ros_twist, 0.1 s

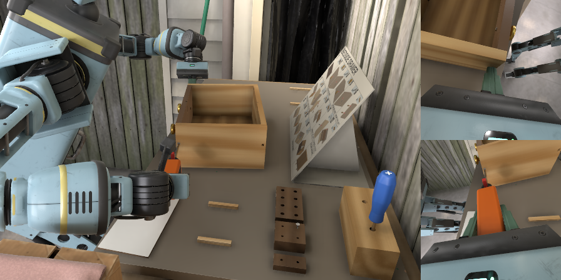R 297 -356 91, 25 85 -47, 96 -27 2, 42. L 436 142 103, -16 -58 -80, -97 26 0, 0. Base. Camera 242 -1042 551, 19 87 -46, 98 -22 0

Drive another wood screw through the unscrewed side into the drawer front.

right_twist: {linear: {x: 0.000, y: 0.000, z: 0.000}, angular: {x: 0.00, y: 0.00, z: 0.00}}
right_gripper: {position: 0.032}
left_twist: {linear: {x: 0.000, y: 0.000, z: 0.000}, angular: {x: 0.00, y: 0.00, z: 0.00}}
left_gripper: {position: 0.000}
cmd_vel: {linear: {x: 0.000, y: 0.000}, angular: {z: 0.00}}
